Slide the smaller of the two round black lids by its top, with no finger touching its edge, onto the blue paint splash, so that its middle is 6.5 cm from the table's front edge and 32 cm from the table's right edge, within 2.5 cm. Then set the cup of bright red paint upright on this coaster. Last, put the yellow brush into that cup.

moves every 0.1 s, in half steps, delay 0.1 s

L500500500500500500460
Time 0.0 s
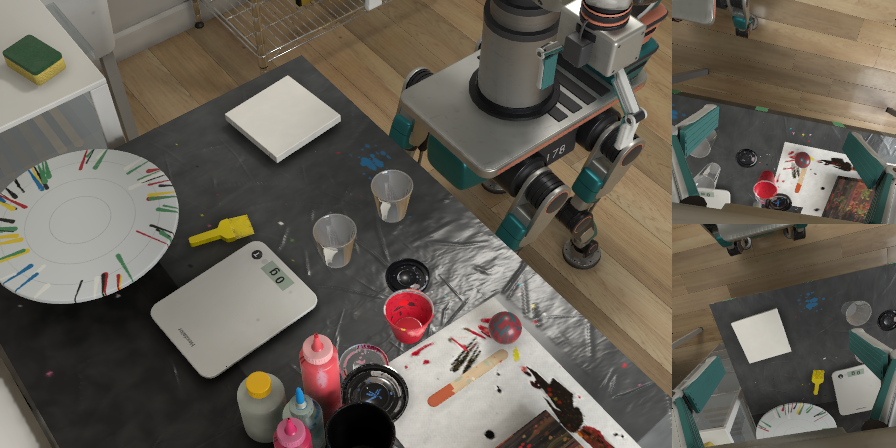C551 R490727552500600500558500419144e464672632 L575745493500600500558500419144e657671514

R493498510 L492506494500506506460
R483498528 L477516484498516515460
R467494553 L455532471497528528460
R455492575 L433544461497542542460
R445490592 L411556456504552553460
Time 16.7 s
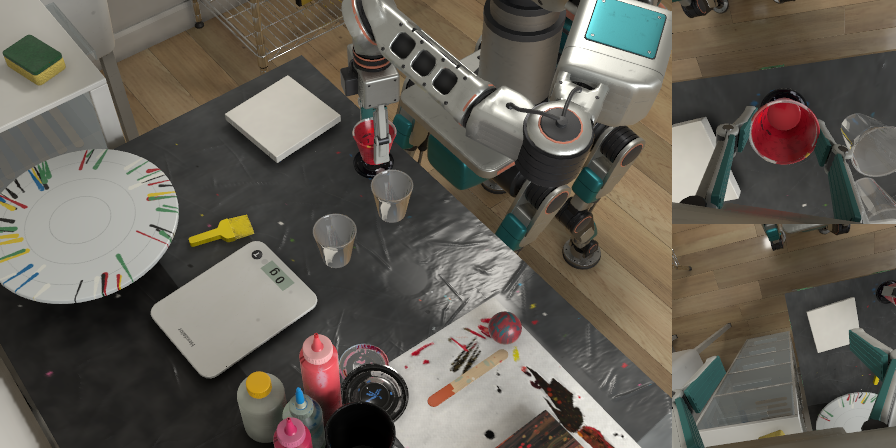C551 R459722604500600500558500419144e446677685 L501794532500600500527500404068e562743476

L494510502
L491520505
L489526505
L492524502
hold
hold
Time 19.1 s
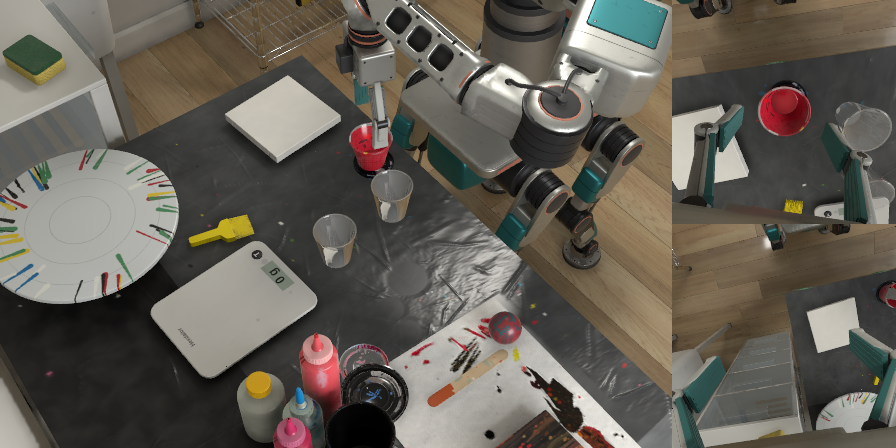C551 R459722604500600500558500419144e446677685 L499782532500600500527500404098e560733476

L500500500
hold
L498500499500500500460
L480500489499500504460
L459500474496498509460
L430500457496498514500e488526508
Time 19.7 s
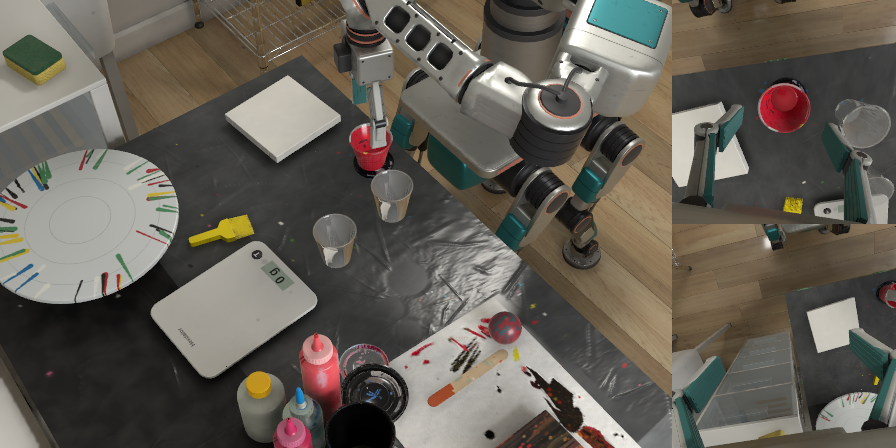C551 R459722604500600500558500419144e446677685 L497782531499600500527500404095e560733476

L405500442493496521460e482536511
L385498431492496525468e478544517
L375498423491494527500e474546520
L372496420489494528500e470548525
L369498418490494530500e464550529
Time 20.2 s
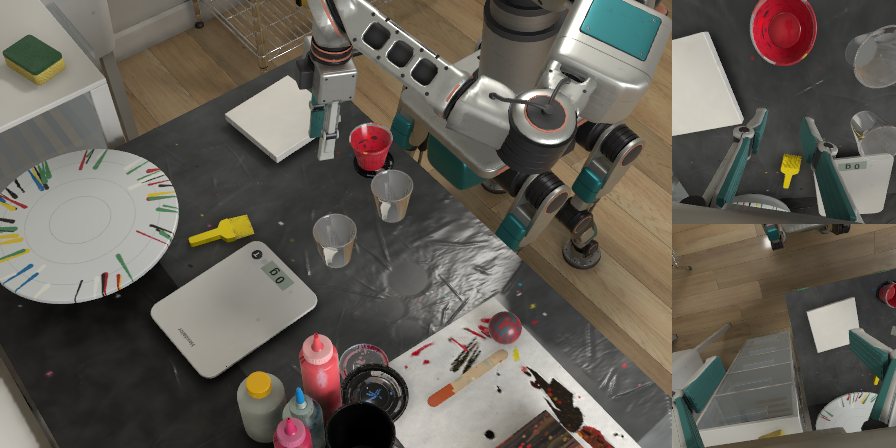C551 R459722604500600500558500419144e446677685 L476781519484599495530500405031e556739479

L369498418488494530500e464548533
L369498418488494530500e462544536
L370500420488494530500
L375510423490494530500
L387534432491496526500
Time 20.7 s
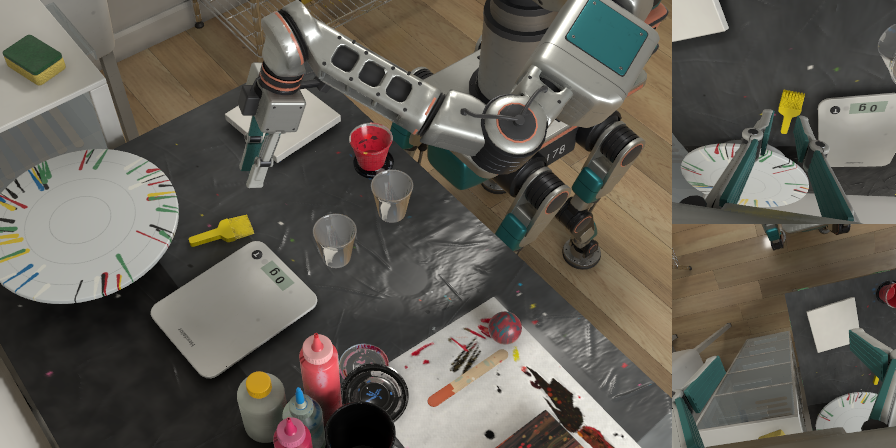C551 R459722604500600500558500419144e446677685 L448781502466593488534500406028e547748486

L410556444493496521500
L438566463494498514500
L463562479
L481542491
hold
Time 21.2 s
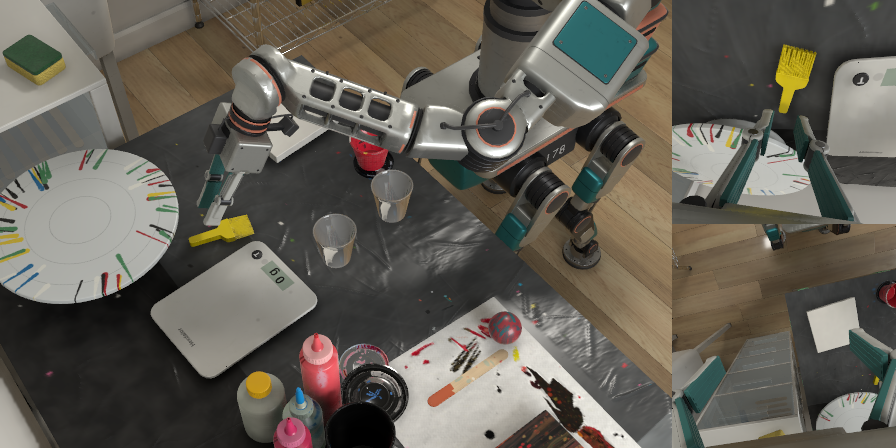C551 R459722604500600500558500419144e446677685 L433792493457589484536500407028e542755493

hold
hold
hold
L493518496
L484532494
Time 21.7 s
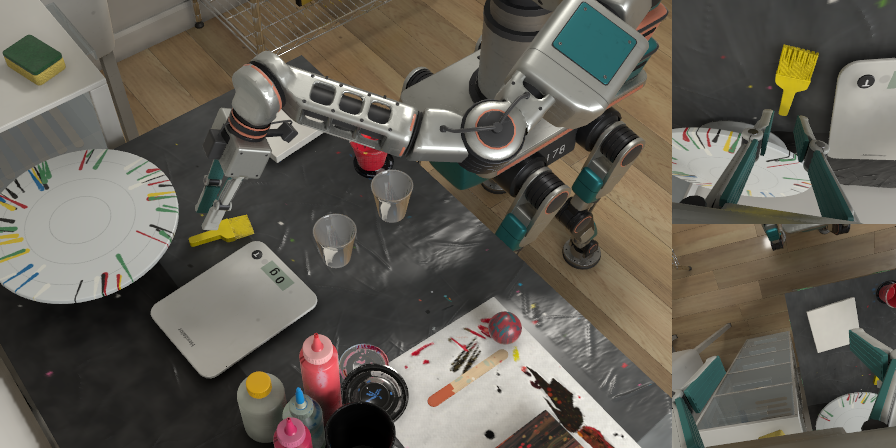C551 R459722604500600500558500419144e446677685 L432794493456588483536500407028e542756494

L477546492500502500500
L476550490
L480542489
L483532492
hold
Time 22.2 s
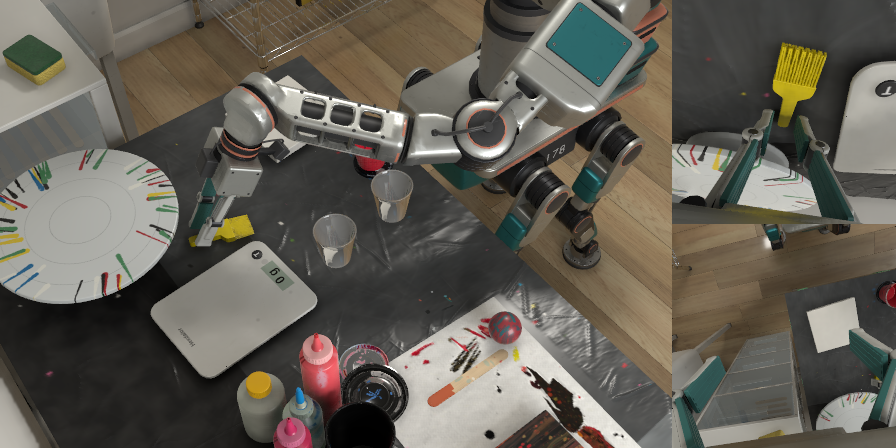C551 R459722604500600500558500419144e446677685 L428803491456588484535500406028e540759497

L496508499
hold
hold
hold
L500500500500500500481
hold
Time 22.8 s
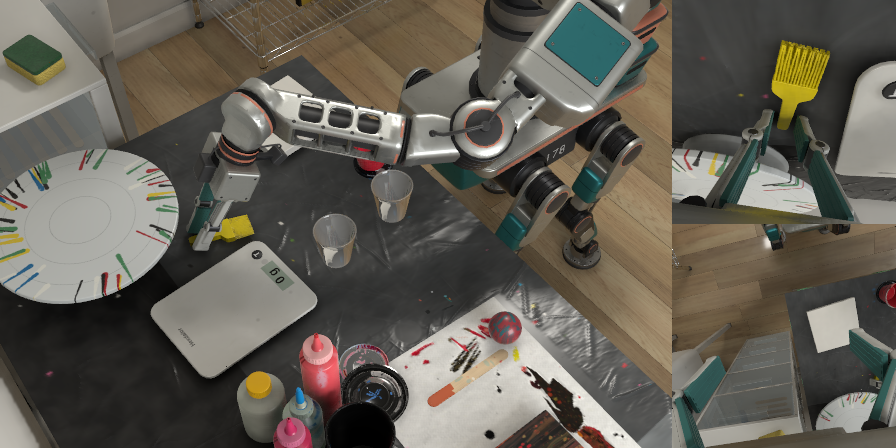C551 R459722604500600500558500419144e446677685 L427804490456588483535500406028e539759498

L500500500
hold
L502496501
L514478504499500502500
L528454511495498505500
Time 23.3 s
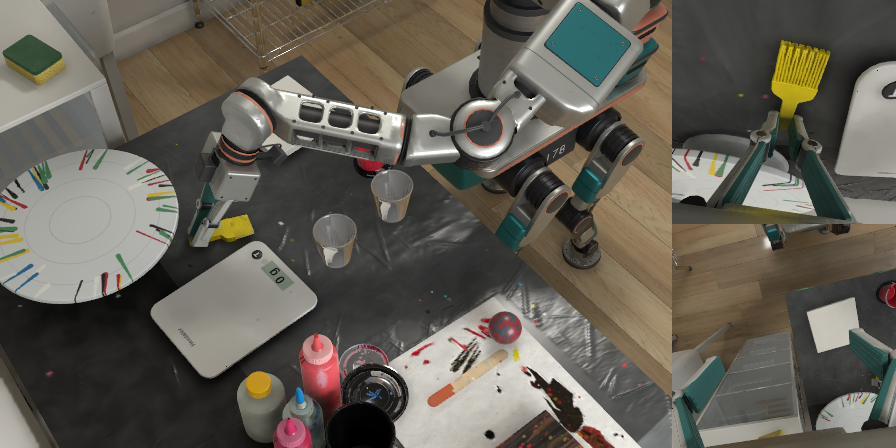C551 R459722604500600500558500419144e446677685 L427804490456588483535500406014e539759498

L545424519489492513500
L559402527483488521500
L563396532476484532500
L562402535471482537500
L558410536468478540500
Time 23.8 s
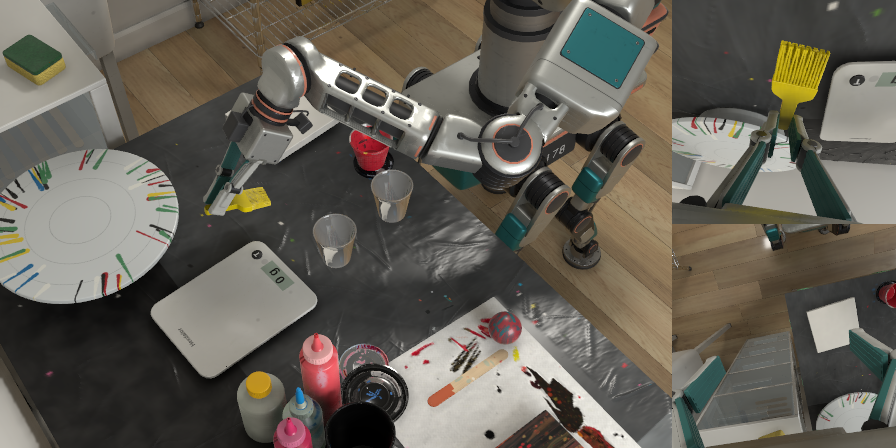C551 R459722604500600500558500419144e446677685 L437787495445578470542495409014e548760490

L556416538466478543500
L557420540465478545500e518524497
L559422541465478545500e508530508
L562426545465476545500e499538519
L567430548465476545500
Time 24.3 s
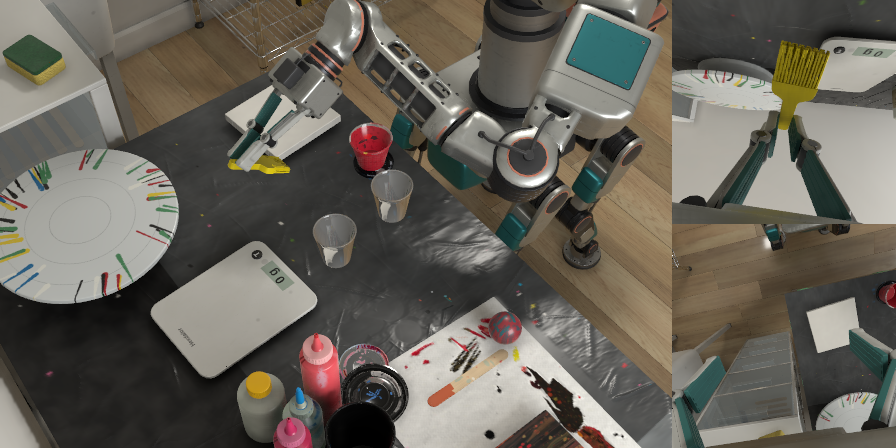C551 R459722604500600500558500419144e446677685 L450770503432548445558490419014e555765487

L573434554465476545500
L583442558465476545500
L595454565465476545500e500580558
L609468569465476545500e512590565
L622492572470480542500e536606571
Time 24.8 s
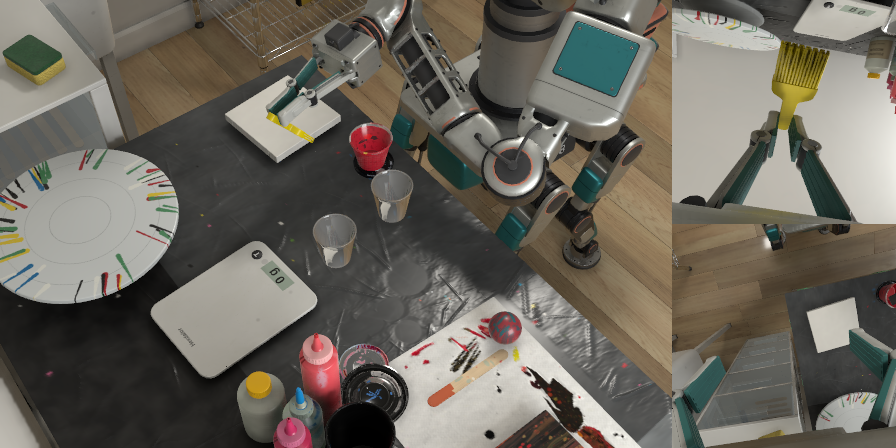C551 R459722604500600500558500419144e446677685 L467758515432510427573493432014e555778495

L630514570474482534500e561618576
L628534564478486527500e581614573
L620544556483488521500e589598564
L591552543488490516500e582574550
L558552527e566552535
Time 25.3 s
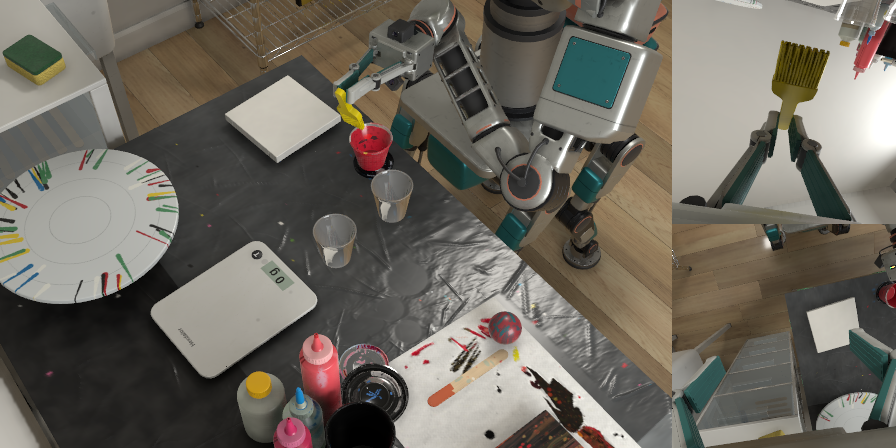C551 R459722604500600500558500419144e446677685 L493762528441484421580499440014e567800509

L527538513e541528522
Le522514511
hold
L500502500500500500500
hold
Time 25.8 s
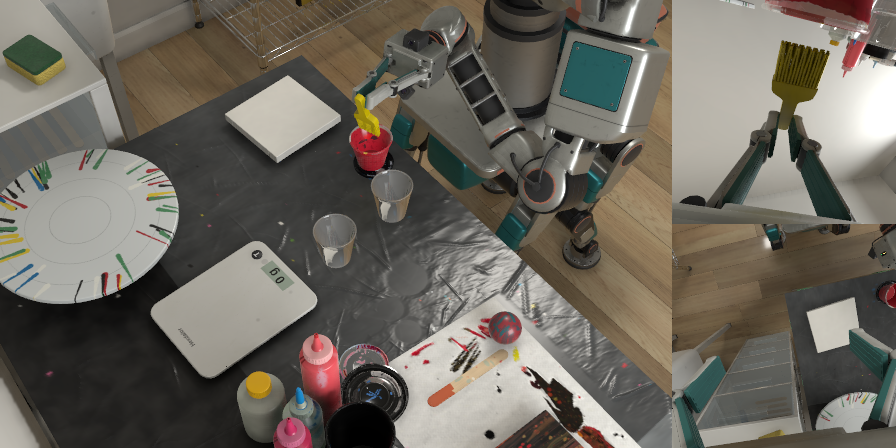C551 R459722604500600500558500419144e446677685 L498768531443480420582500442014e576807514

hold
L500522500
L500544500
L500566500
L500570500
L501562502e523508502
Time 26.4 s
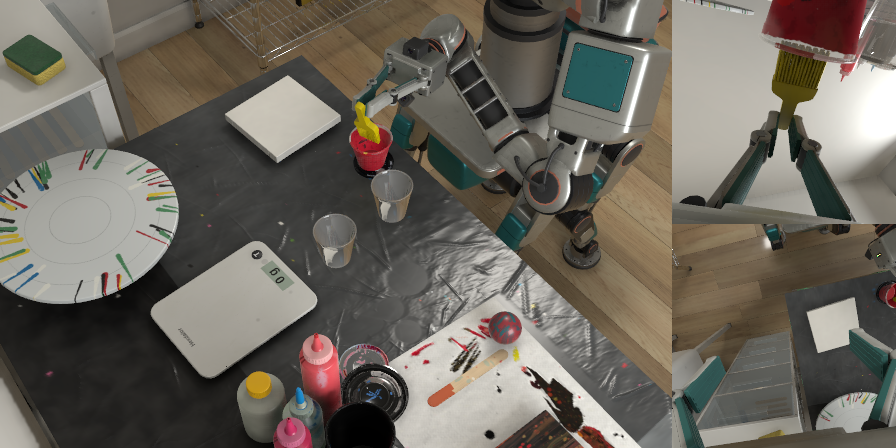C551 R459722604500600500558500419144e446677685 L498774531443480420582500442014e579808514

L501550502
L500538500
L500528500
L500516500
hold
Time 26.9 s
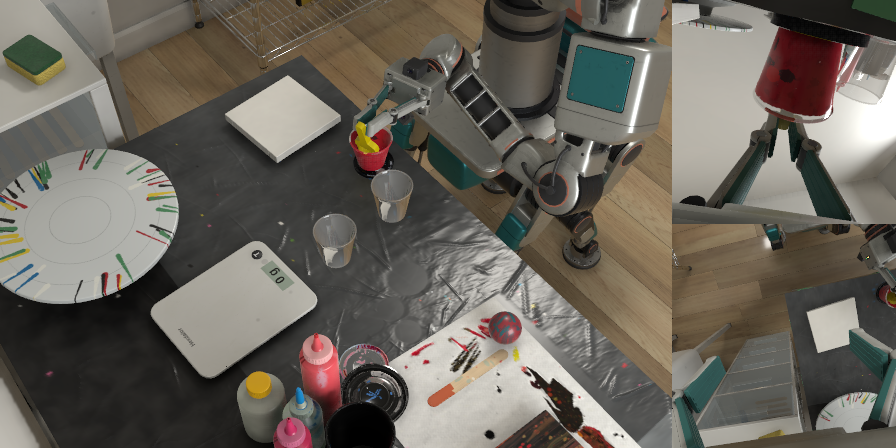C551 R459722604500600500558500419144e446677685 L498784531443480420582500442014e583809515

hold
hold
hold
hold
hold
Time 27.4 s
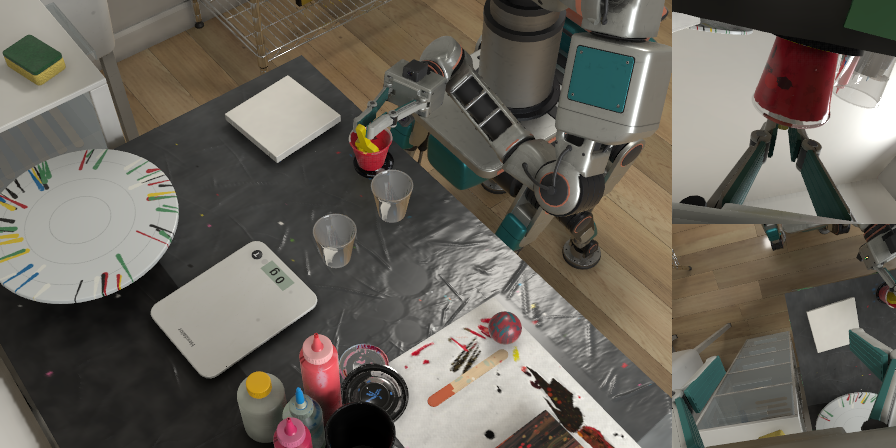C551 R459722604500600500558500419144e446677685 L498785531443480420582500442014e583810515

hold
hold
hold
L500500500500500500522
hold
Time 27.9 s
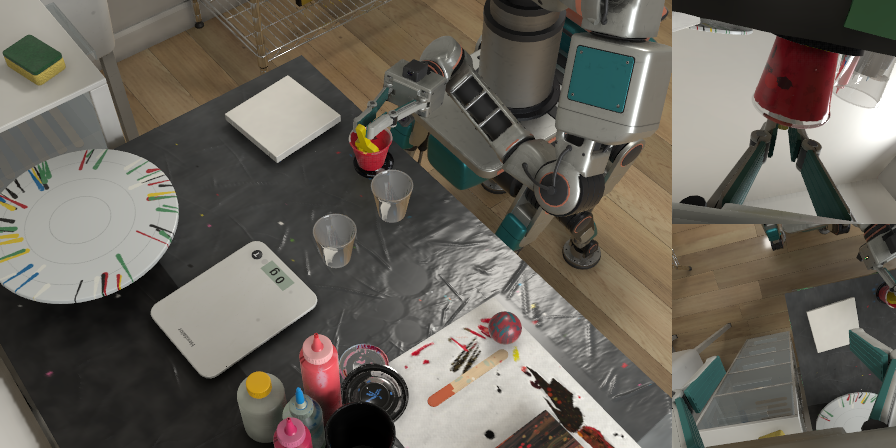C551 R459722604500600500558500419144e446677685 L498785531443480420582500442014e583810515

hold
hold
L503498503
L513490517
L524476535
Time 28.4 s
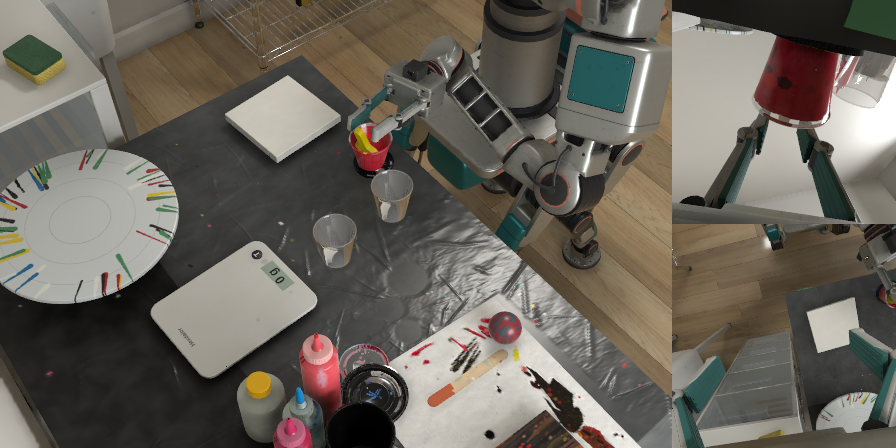C551 R459722604500600500558500419144e446677685 L498785531443480420582500442037e583810515

L528446540
L524414535
L517390522
L510384514e449496525
L507398509e455498525
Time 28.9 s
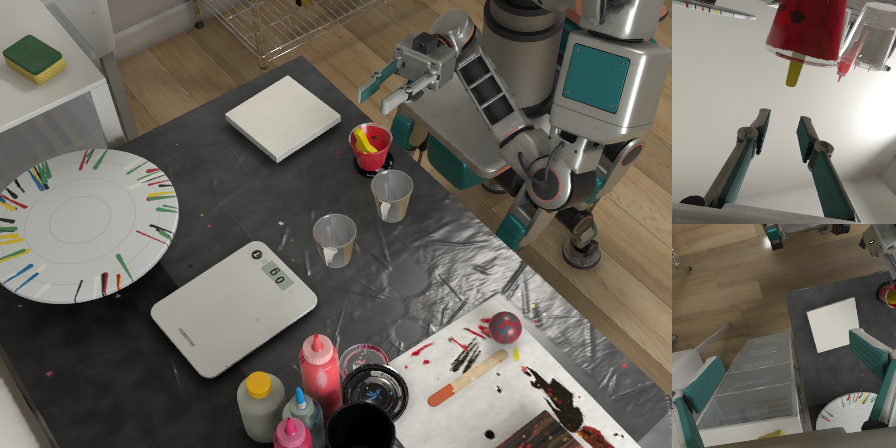C551 R459722604500600500558500419144e446677685 L502773537443481420581500442037e580811520

L504422505
L503454503
hold
hold
L500498500
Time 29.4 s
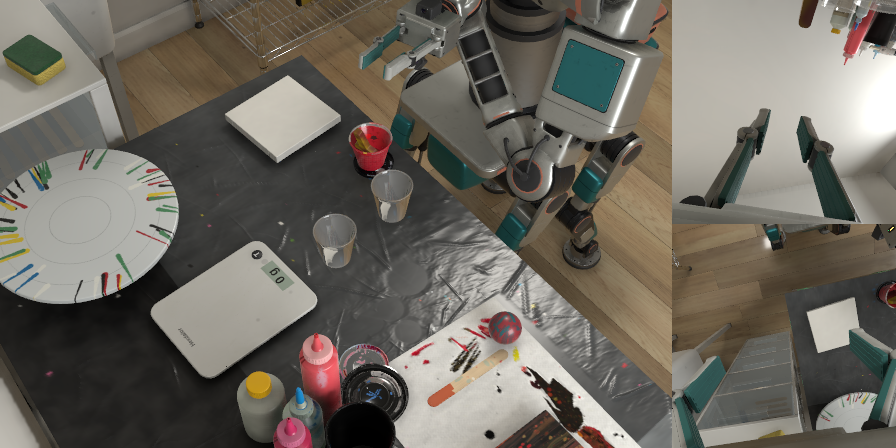C551 R459722604500600500558500419144e446677685 L503758539443481420581500442037e573811524

hold
hold
hold
hold
hold
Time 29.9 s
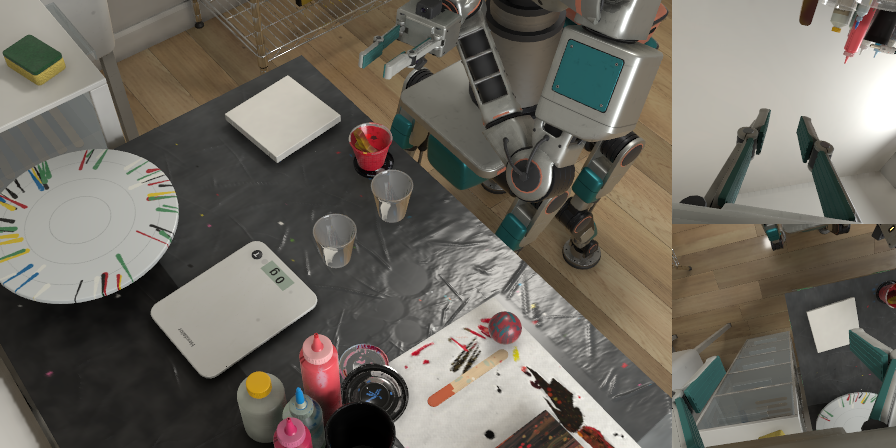C551 R459722604500600500558500419144e446677685 L503757539443480420582500442037e572811524

hold
hold
hold
hold
hold
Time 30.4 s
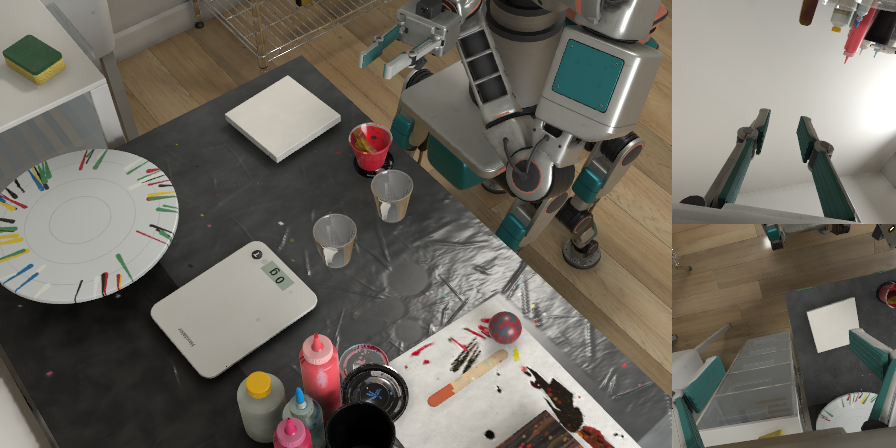C551 R459722604500600500558500419144e446677685 L503757539443480420581500442037e572811524

hold
hold
hold
hold
hold
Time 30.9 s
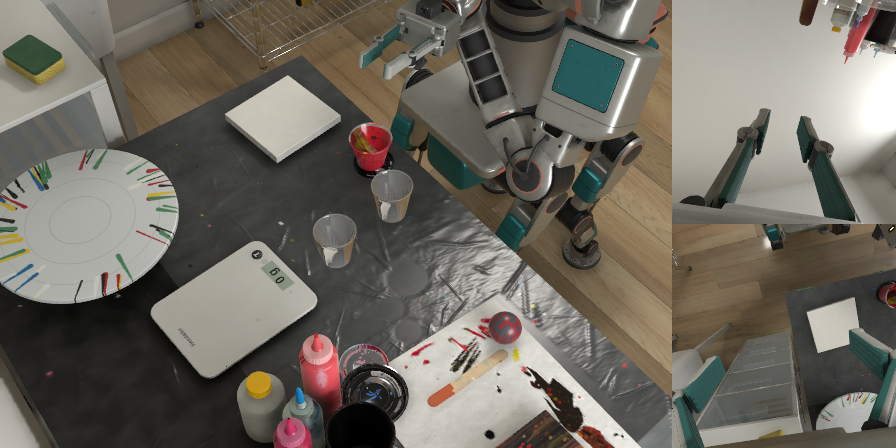C551 R459722604500600500558500419144e446677685 L503757539443480420582500442037e572811524

done
